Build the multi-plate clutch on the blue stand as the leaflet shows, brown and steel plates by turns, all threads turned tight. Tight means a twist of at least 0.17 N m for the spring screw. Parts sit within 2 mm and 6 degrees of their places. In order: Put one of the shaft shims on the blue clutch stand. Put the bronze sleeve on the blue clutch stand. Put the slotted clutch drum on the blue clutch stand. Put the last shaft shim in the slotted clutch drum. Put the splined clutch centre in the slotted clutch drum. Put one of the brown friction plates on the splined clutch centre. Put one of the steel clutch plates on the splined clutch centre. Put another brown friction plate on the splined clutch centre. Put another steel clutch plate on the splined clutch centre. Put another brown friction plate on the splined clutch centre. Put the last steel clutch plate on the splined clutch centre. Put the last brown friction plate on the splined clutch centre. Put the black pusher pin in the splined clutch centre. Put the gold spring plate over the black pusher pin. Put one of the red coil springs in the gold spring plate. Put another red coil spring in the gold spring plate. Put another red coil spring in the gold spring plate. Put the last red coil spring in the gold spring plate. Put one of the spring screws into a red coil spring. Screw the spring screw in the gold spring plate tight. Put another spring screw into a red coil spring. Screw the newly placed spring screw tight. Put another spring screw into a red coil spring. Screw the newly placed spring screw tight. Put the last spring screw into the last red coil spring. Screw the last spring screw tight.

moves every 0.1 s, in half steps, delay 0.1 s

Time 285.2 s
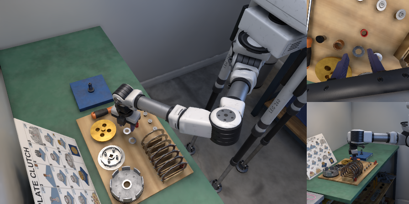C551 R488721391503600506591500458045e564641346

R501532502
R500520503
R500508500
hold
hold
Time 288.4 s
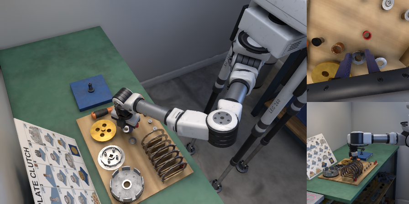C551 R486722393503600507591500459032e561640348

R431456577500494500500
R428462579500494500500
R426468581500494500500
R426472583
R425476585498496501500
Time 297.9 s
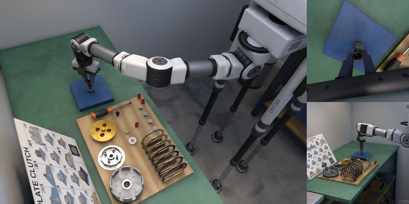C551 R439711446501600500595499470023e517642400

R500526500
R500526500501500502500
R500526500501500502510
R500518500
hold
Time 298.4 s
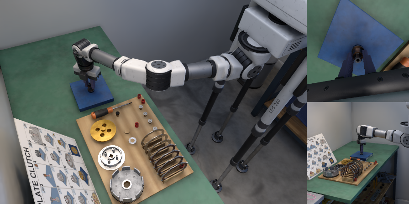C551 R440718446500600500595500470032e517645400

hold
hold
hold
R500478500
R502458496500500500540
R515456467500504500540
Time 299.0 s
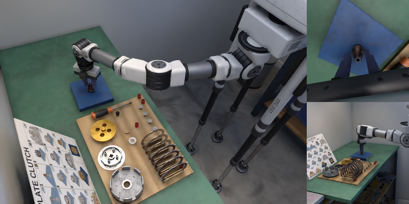C551 R440713446500600500595500470033e517643399

R531472434499506498540
R541486407500508500540
R546496401500508500540
R547500400500508500536
R548500401500508497500
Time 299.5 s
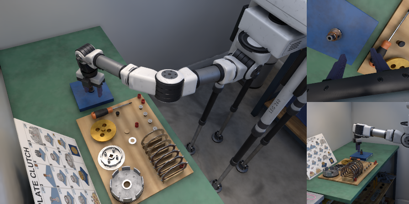C551 R449710424500600500593500464072e527639379

R547500400500508497500
R547500400500508500500
R546500401500510500500
R546500401500510500500
R546500401499508498500
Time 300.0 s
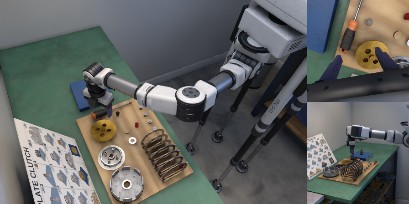C551 R461710398500600500590500456080e543637360

R546500401499508498500
R546500401502508499500
R546500401502508499500
R546502401500508500500
R546502401499508498500
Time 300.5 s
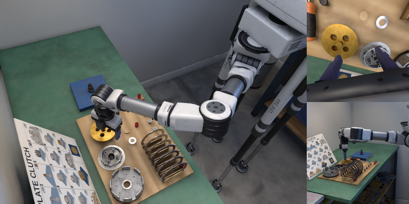C551 R473710372500600500587500450080e560637349

R546500398499508498500
R544500399500510500500
R544500399500510500500
R546500401500508500500
R546500401500508500500
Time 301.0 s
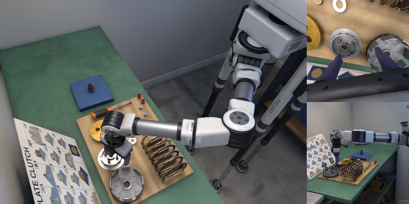C551 R485710346500600501582500443080e575637342

R544502405500508500500
R535508425499506498500
R524514450497504500500
R511512476
hold
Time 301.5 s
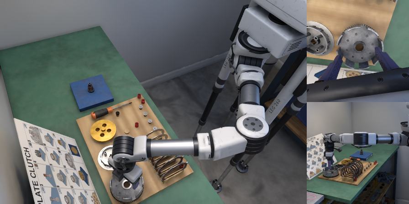C551 R493712330500600500579500439080e582639340

R500500500500500500500
hold
R498502501
R500514503500498500500
R501530502
R501540502
R500540500500498500530
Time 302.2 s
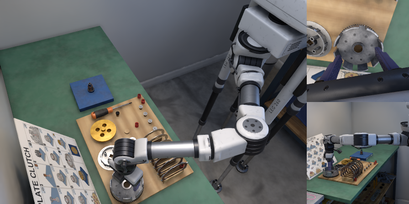C551 R493716330500600500580500440080e582641340

R500526500
R500512500
R500504500
hold
hold
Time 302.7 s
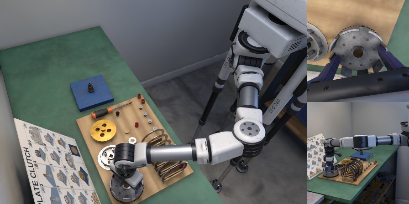C551 R493721330500600500580500440094e581643340

hold
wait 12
R500476500
R498448504500502500500
R490420519
R480416542500502500500
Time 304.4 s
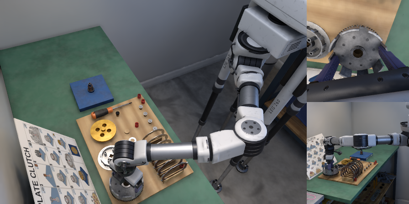C551 R493713331500600500580500440095e582639340

R467440571
R458468591
R454484602500502500500
R454488605
R454488605
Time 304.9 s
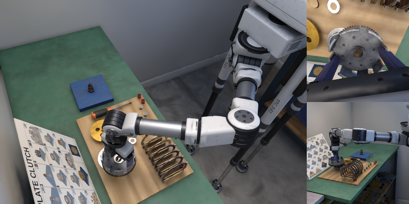C551 R482704354501600500579500439095e571634344

R454490605
R453488603e440488531
R453490603500502500500e437488536
R453488603
R454490602501502502500
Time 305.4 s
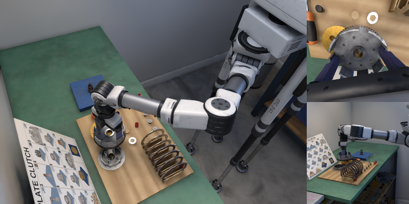C551 R470703381501600500579499438095e555632352

R454490602501502502500
R455492603
R454494605500502500500
R453494603
R453492603500502500500
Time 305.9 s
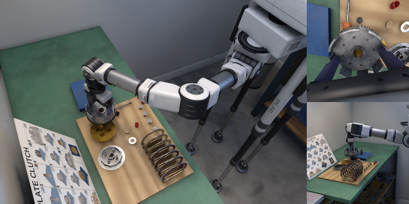C551 R458702407501600500578500437095e538633366

R453490603
R454490605
R453490603501502502500
R454486602
R457486597
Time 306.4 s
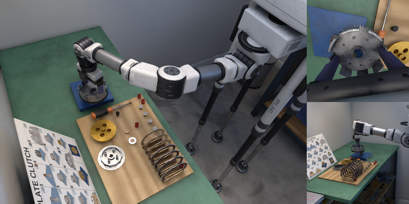C551 R446701432501600501577500436095e525635383

R467496576498502501500
R476508550
R489508522
hold
hold
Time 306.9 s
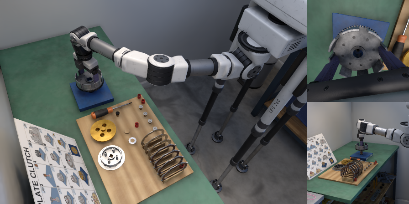C551 R440702446500600500576500436095e517637399

hold
R500494500
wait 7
R500496500500498500500
R497498500
R497502500500498500500
